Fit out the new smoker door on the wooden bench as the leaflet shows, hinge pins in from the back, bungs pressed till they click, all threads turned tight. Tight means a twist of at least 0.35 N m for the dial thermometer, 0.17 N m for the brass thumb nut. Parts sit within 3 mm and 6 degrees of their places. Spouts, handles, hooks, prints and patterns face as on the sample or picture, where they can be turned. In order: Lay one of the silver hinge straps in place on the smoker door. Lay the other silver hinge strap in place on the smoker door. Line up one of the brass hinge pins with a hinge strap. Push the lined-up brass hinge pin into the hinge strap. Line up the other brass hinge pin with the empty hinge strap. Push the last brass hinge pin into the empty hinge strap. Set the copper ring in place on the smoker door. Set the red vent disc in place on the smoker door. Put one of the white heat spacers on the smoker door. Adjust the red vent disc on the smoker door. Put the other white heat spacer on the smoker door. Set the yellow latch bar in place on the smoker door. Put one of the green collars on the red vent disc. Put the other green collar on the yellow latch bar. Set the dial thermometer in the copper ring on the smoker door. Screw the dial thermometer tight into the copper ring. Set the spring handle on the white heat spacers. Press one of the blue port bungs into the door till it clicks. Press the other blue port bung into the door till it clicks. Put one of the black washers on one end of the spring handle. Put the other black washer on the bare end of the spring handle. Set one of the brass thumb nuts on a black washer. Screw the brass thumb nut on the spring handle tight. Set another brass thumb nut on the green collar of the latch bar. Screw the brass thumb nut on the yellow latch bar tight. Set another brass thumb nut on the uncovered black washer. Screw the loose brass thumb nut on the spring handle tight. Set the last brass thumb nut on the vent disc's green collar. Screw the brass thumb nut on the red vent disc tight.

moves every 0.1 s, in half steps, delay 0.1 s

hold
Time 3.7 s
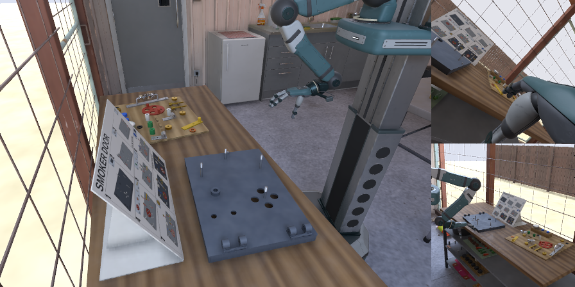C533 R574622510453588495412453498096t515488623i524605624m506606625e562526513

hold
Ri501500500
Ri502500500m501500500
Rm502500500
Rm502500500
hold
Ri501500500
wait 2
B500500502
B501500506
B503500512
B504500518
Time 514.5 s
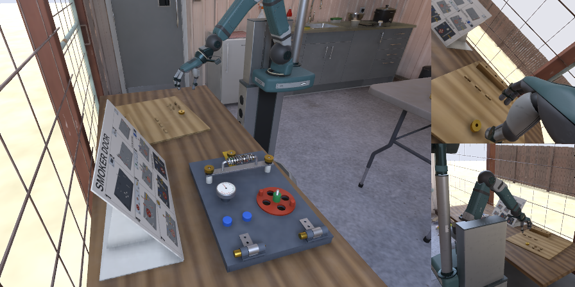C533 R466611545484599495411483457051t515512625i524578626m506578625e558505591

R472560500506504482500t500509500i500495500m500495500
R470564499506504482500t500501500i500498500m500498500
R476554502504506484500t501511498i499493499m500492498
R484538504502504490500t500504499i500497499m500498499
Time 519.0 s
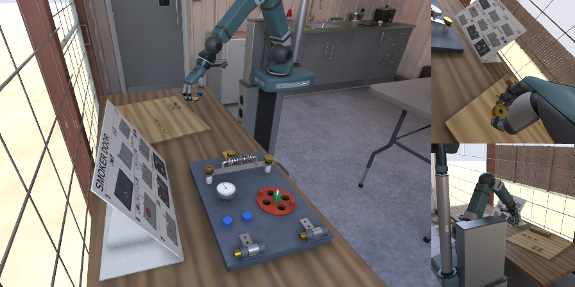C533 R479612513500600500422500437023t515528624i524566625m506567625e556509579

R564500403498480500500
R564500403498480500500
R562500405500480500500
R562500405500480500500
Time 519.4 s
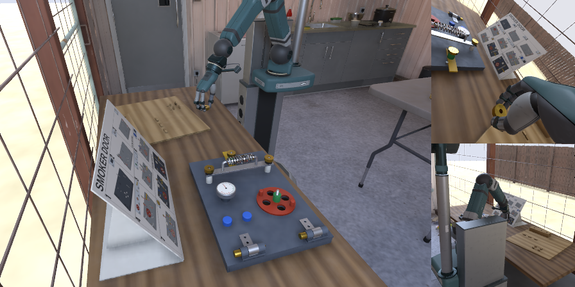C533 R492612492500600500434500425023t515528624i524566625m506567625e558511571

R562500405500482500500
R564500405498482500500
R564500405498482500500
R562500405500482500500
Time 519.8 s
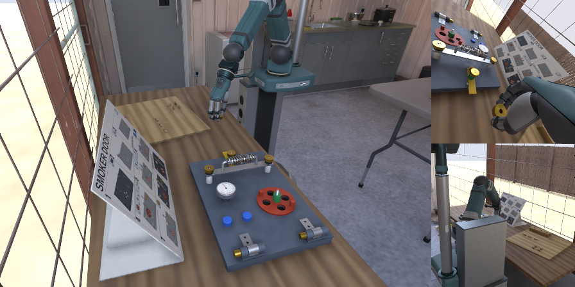C533 R505612472500600500446500416023t515528624i524566625m506567625e560515562

R562500407500484500500
R562500407498484500500
R558502413498486500500
R551502423498488500500
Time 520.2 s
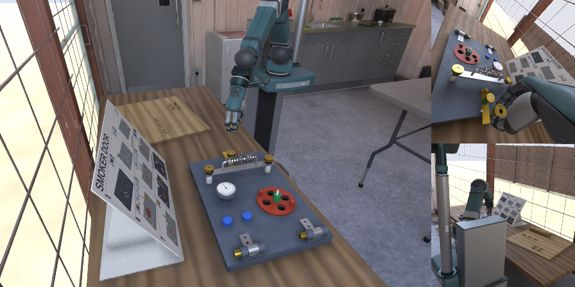C533 R520612448500600501459500409023t515528624i524566625m506567625e562525548

R537502445498492500500
R523500466500496500500
R512498484500498500500
hold
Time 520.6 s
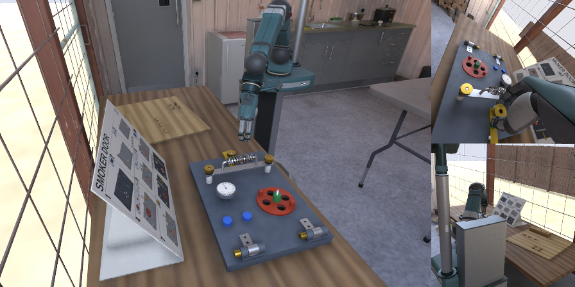C533 R526612438500600501463501407023t515528624i524566625m506567625e564529544

R502500500498500500500
hold
hold
B501500500
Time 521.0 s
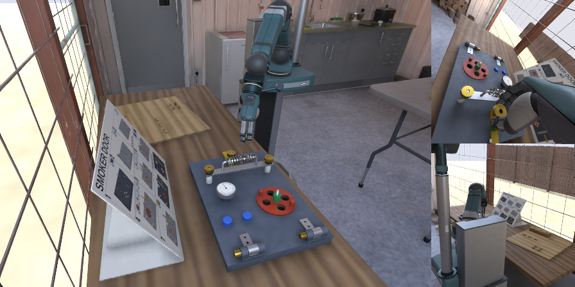C533 R527612438500600500464500407023t515528624i524566625m506567625e564530543

B508500500
B520500500
B534500501
R500502496 B545500501
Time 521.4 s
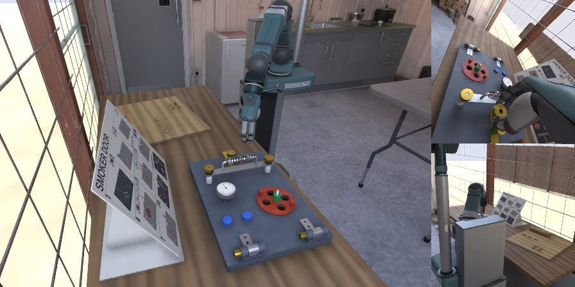C533 R529612432500600500464500407023t515528624i524566625m506567625e566529535

B554500501
B558500501
B558500502
R500500500 B555500502
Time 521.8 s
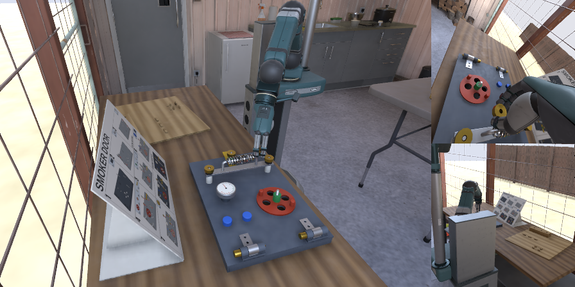C533 R535612412500600500464500407023t515528624i524566625m506567625e572529518

B549500501
B539500501
B526500501
B512500500
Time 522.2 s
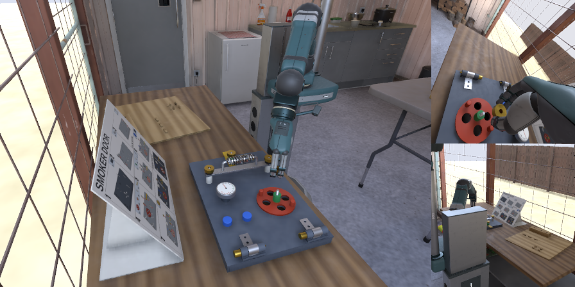C533 R544613390500600500464500407023t515528624i524566625m506567625e580530495

hold
hold
hold
hold
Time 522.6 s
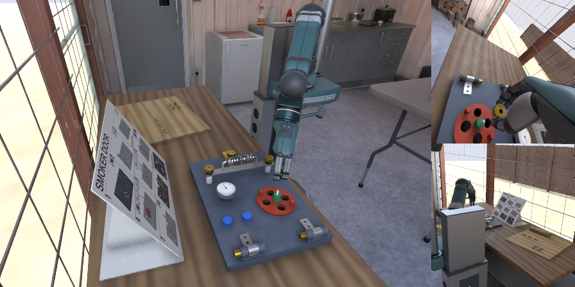C533 R544612389500600500464500407023t515528624i524566625m506567625e580529495

hold
hold
R502510502
R502522504
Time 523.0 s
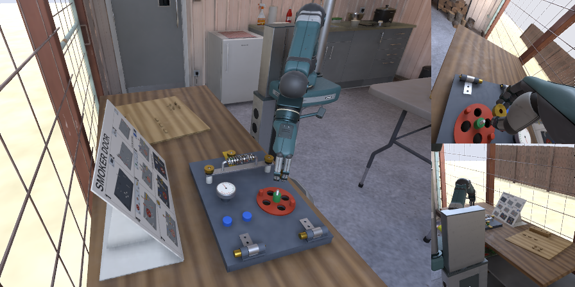C533 R544612389500600500464500407023t515528624i524566625m506567625e580529495

R502534506
R502538506
R502532504
R500522500
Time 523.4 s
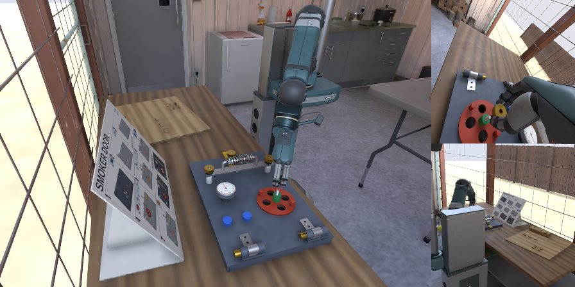C533 R544619390500600500464500407023t515528624i524566625m506567625e580531494

hold
R500502500
hold
hold
R498510500
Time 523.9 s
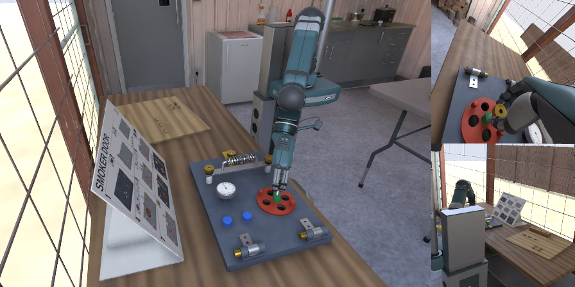C533 R544622390500600500464500407023t515528624i524566625m506567625e579532493

R498520500
R500520500t500511497i499495499m500493497
R500514500
R500508502
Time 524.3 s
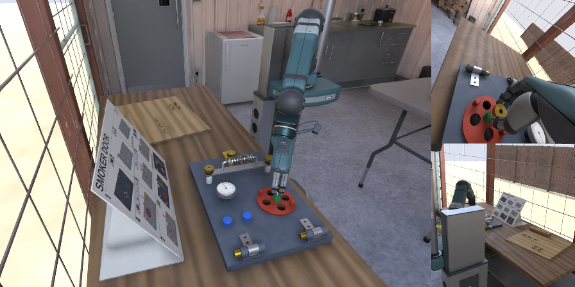C533 R544625390500600500464500407023t515528624i524566625m506567625e579533492

hold
hold
hold
R502506500
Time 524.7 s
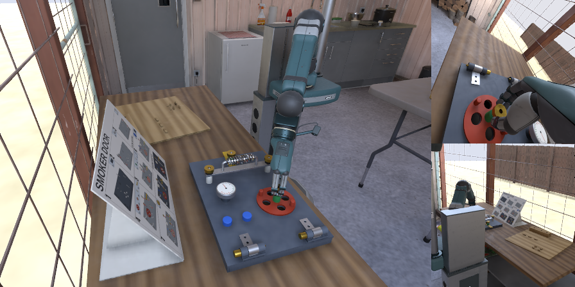C533 R544627390500600500464500407023t515528624i524566625m507566625e579534492

R502514500
hold
hold
hold
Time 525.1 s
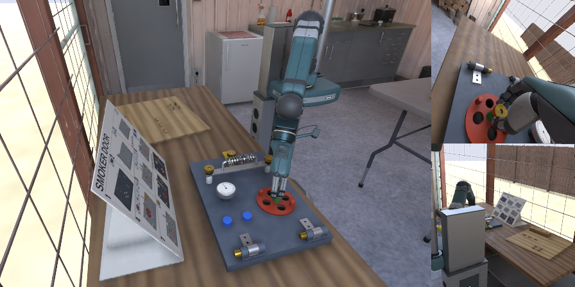C533 R544628390500600500464500407025t514527624i524566626m507568625e579534491

Rt500506499i500497499m500496499
Rt500499500i500499500m500499500
Rt500498500i500502500m500502500
Rt500496500i500504500m500504500
Ri500504500
hold
Rt500498500m500499500
Rm500499500
Rt501499500
Rm500501500
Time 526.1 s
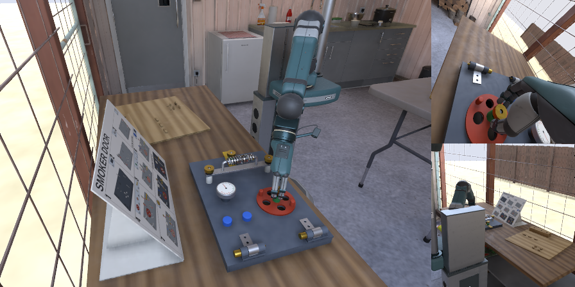C533 R544628390500600500464500407032t514523624i524571626m507570625e579534491

R500496500
R498488498
R498484496
R498484496
R500488498
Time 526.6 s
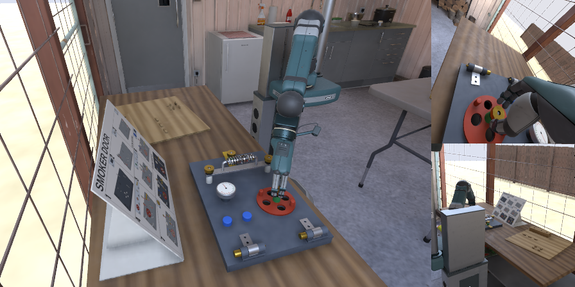C533 R544626389500600500464500407033t515523624i524571626m507571625e579534491

hold
hold
hold
R500512500
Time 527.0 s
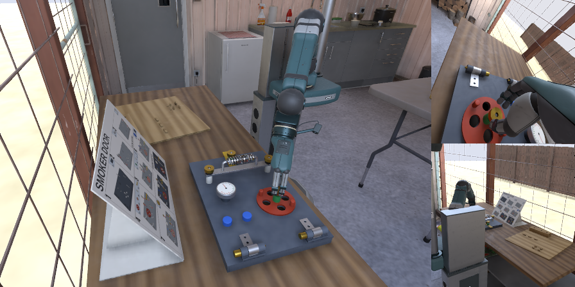C533 R544625389500600500464500407033t515523624i524571626m507571625e579533492

R502522498
R514516480500496500500
R525504460500494500500
R511500452
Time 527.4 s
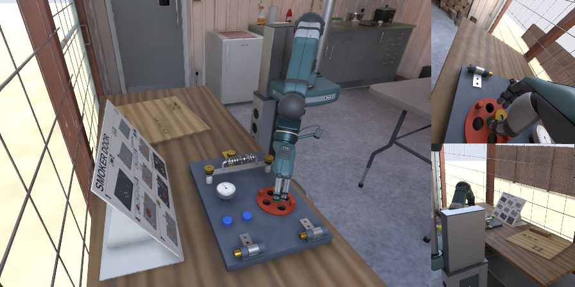C533 R546628386500600500466500406035t515521625i524571626m507571625e579536490

R489500452
R467502469500502500500
R454500489500506500500
R456498513498508500500
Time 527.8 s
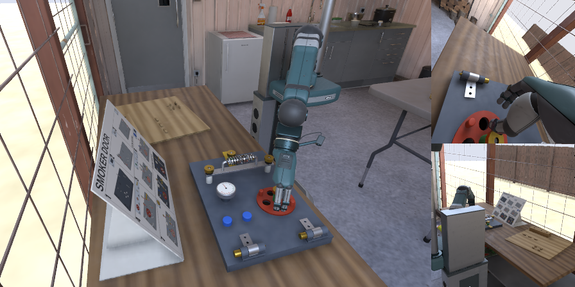C533 R542628378500600501466501406033t517523624i524571626m507571625e578545485

R463500533498506500500t498499500
R485500546500504500500t497498500
R511500548500500500500t498497500
R533500535500496500500t499496501
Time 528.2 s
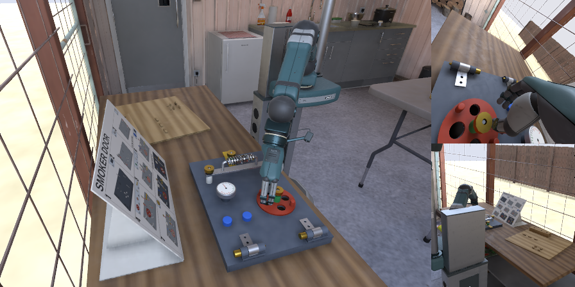C533 R538628386500600500462500408031t513525624i524571626m507571625e576539489

R548500513500494500500t501496501
R548500485500492500500t503497501
R539500465500492500500
R515502454t504502500
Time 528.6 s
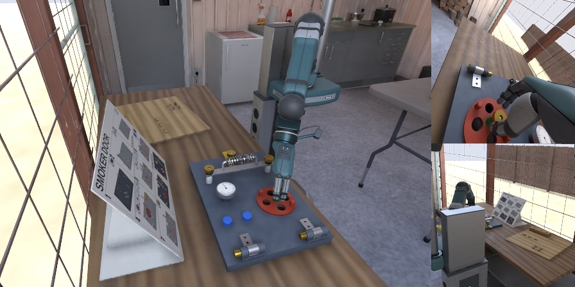C533 R546628386500600500466500406037t513519625i524571626m507571625e579536490

R489500452t502503499
R467500467500504500500t501503499
R454500489500506500500
R456500513500508500500t498501500
